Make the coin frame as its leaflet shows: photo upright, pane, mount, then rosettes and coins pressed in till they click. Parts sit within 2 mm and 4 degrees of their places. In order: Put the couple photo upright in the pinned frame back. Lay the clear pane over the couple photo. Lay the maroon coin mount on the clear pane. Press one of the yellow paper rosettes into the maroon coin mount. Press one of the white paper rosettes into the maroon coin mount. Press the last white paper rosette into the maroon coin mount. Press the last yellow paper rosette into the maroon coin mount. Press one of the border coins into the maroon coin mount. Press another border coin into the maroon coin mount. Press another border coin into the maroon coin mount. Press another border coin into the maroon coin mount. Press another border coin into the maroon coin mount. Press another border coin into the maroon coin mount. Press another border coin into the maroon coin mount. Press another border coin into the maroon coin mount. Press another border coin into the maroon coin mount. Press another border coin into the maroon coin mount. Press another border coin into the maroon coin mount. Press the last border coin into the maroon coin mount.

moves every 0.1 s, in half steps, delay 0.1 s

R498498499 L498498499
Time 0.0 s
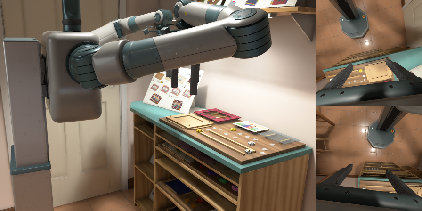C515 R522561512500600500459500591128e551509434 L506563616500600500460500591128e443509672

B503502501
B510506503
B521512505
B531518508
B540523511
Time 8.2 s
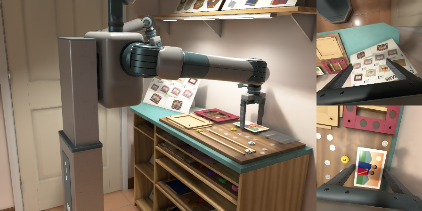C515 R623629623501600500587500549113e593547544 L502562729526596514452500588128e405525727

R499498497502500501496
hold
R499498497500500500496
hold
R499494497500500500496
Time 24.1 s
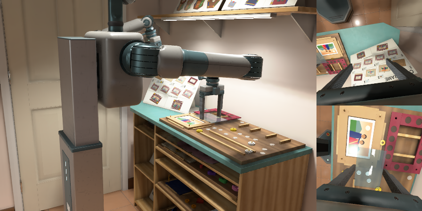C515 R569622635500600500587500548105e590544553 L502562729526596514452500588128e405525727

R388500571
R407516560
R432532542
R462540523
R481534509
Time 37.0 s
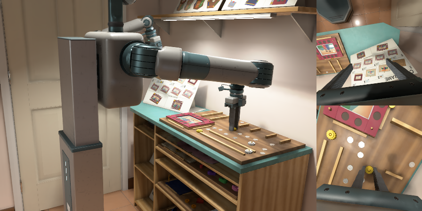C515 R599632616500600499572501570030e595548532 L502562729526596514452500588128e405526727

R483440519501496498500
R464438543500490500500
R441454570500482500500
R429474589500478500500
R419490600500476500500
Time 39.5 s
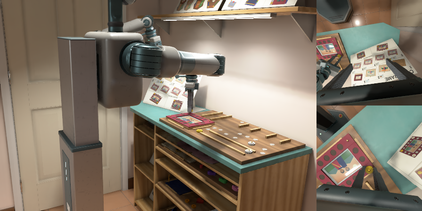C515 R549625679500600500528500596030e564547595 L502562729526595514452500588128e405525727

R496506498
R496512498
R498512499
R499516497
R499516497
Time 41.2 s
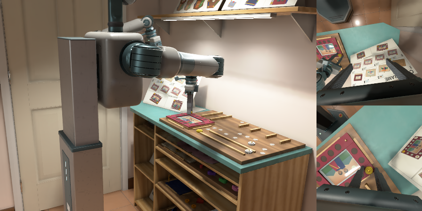C515 R549629679500600500527500596039e563549596 L502562729526596514452500588128e405525727

R504454486500502500500
R522454455500506500500
R542464418500512500500
R558482386500516500500
R566490372500516500500
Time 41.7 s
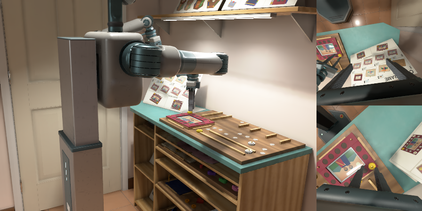C515 R552622674500600500530500595039e569545590 L502562729526595514452500588128e405525727

R566496367499518502500
R565498369499518502500
R565498369497518501500e562488383
R566498367497518501500
R566498367497518501500
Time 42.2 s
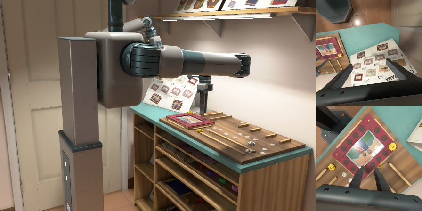C515 R565621648500600501541499591039e585543565 L502562729526595514452500588128e405525727

R566500367499518502500
R566498367500518500500
R566498367500516500500
R566498367498516499500
R565498369497516501500
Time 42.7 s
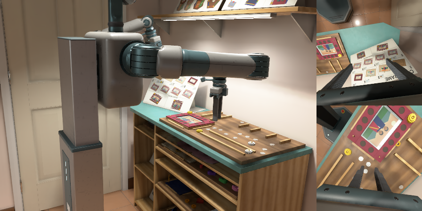C515 R579621622500600501552499585039e594542538 L503562729526595514452500588128e405526727

R565498369497518501500
R565498369499518502500
R568498368500518500500e494492373
R568498368500518500500e488492377
R567498370498518499500e483492384
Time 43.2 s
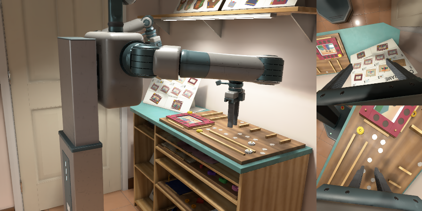C515 R593621595500600500562500578039e596541510 L502562729526595514452500588128e405526727

R564502373498516499500e479498393
R554514390498514499500e479504412
R542528414500510500500e482512436
R526536446e489514465
R512534472500504500500
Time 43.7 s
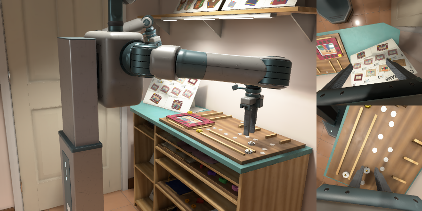C515 R606623572500600500571500571039e592540489 L502562728526595514452500588128e405525727

R504522491
hold
hold
hold
R497510497
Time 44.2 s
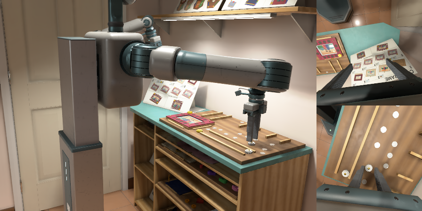C515 R608628568500600500572500570039e591542486 L503562729526596514452500588128e405526727

R496522494
R496526494
R497520497
R499512497
hold
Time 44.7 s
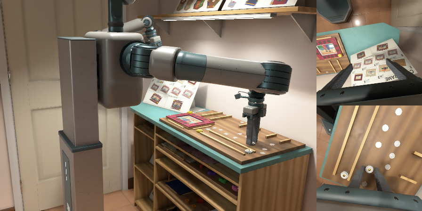C515 R607631568500600500572500570039e591544486 L503562729526596514452500588128e405526727

hold
R498498499500500500485
hold
hold
R499498497
R499494497
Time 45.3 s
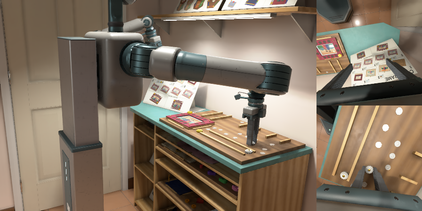C515 R607632568500600500572500570030e591544487 L502562729526596514452500588128e405526727

R499474497500500500490
R497452503
R482440531
R466442564
R449458598
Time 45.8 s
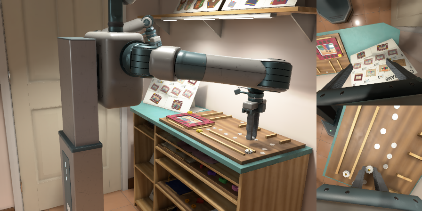C515 R606625570500600500572500570030e591542487 L502562728526595514452500588128e405526727

R439476620e525494613
R434492628e522500630
R433498630e516504633
R433500630e510504633
R433498630e503504634
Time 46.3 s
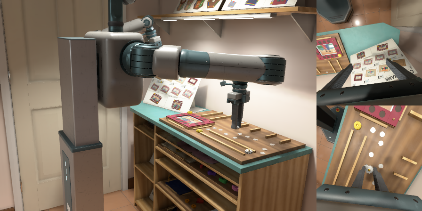C515 R594621595500600499572501570030e595540508 L503562729526596514452500588128e405525727

R433498630e496508635
R433498630
R433498630
R434500628
R439504615
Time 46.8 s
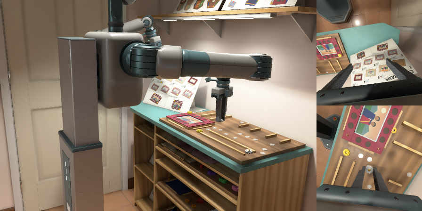C515 R580621622499600499572501570030e595542536 L502562729526596514452500588128e405526727

R447508597
R463516565
R479520534
R493516512
hold
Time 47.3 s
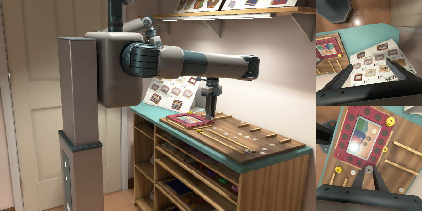C515 R572624638500600499572501570030e589544555 L502562729526596514452500588128e405525727

R500502500
hold
hold
hold
R499502497
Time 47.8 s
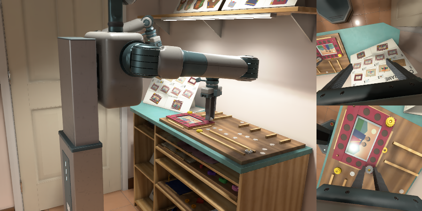C515 R572625639500600500572500570030e589545556 L502562729526595514452500588128e405525727

R499506497501500498500
R499510497
R499514497
R499516497
R499518497
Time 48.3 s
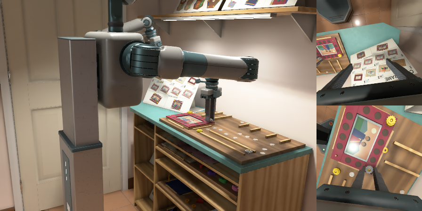C515 R572627639500600500572500570030e589546556 L502562729526595514452500588128e405525727

R499516497500500500500
hold
hold
R498506499
R498502499500500500510
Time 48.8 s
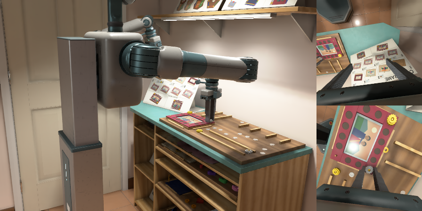C515 R572628639500600499572500570030e589547556 L502562728526595514452500588128e405525727

hold
hold
R499496497
R500492496
R500476496
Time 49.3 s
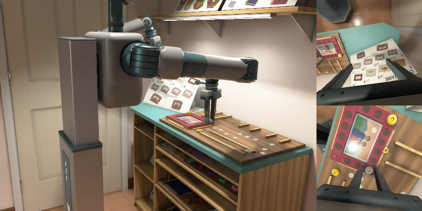C515 R572628639500600499572500570040e589547557 L502562729526596514452500588128e405526727

R503458488500496500500
R509456458500484500500
R518464423500470500500
R526478396500460500500
R531488383500454500500
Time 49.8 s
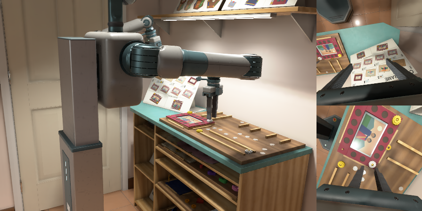C515 R574622632501600500564500577040e591543551 L502562729526596514452500588128e405525727

R531496378499452502500
R531498378499452502500e518490383
R531498378499452502500e512486387
R531498378499452502500
R531498378497452501500
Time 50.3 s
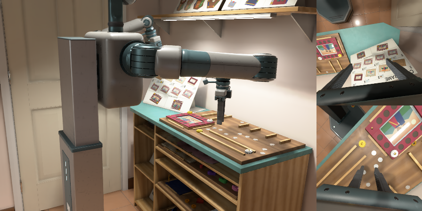C515 R581621608501600500535500594040e596541527 L502562729526596514452500588128e405525727

R531498378497452501500
R531498378498452499500
R529500377500452500500
R530500376500452500500
R532498376499452502500
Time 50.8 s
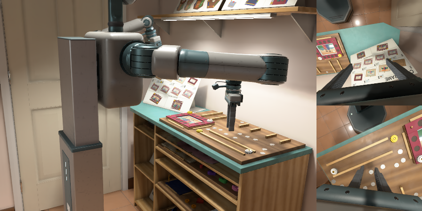C515 R587621583501600500501500600040e595539502 L502562729526596514452500588128e405525727

R532498376497450501500e469488391
R531498378497450501500
R530498380498452499500
R530500385500454500500
R523514401500460500500
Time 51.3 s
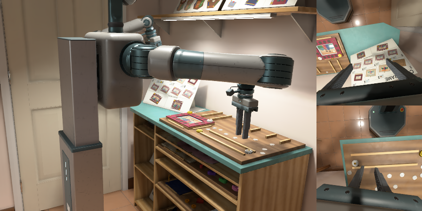C515 R594621558500600500467500594040e588538477 L502562729526596514452500588128e405526727

R518528423500470500500
R510536452498482499500
R506532476
R501522492
hold
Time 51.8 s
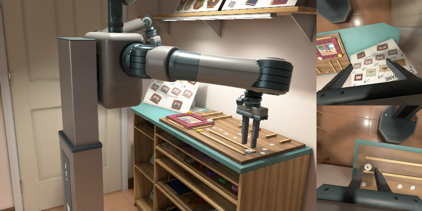C515 R597627546500600500451500587040e581539465 L503562728526595514452500588128e405526727

hold
hold
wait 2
R500500496
R500500491502500501500
hold
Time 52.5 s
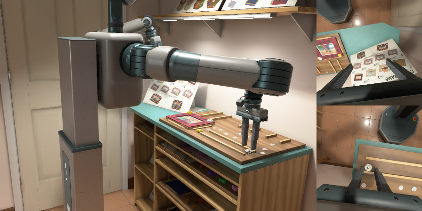C515 R597628546501600499451501587040e581540465 L503562728526596514452500588128e405526727

R499498493
hold
hold
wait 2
R498512499
R498522499
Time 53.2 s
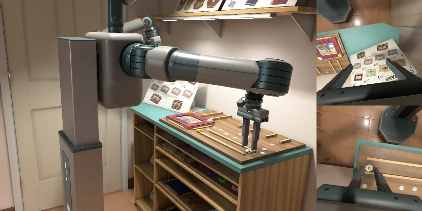C515 R597628545500600500451500587040e581540464 L503562728526596514452500588128e405526727

R498526499e506504511
R499520497
R501512498
hold
hold
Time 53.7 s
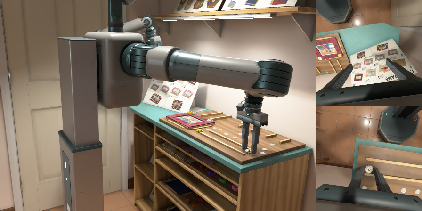C515 R597632545500600500451500587040e581541464 L503562728526596514452500588128e405526727

R498500499500500500484
hold
hold
hold
R498494499
R498478499500498500490
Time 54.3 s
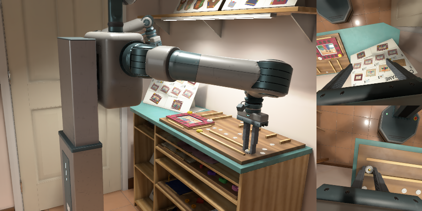C515 R597632545500600500451500587030e581541465 L503562728526596514452500588128e405526727

R495456502
R482440523
R465438550
R445454581
R433476599
